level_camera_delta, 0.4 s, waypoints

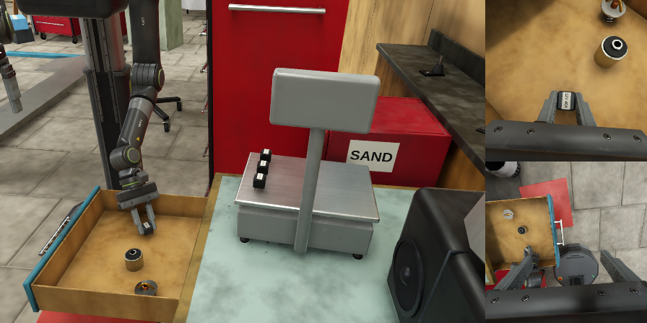R -507 310 715, 0 100 0, -100 0 9, 110. L -251 726 828, 31 84 -45, -82 0 -57, 27. Camera 754, 2 51 86, 100 -3 0

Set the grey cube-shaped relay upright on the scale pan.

R500500500500500500500 L497492505500500500473
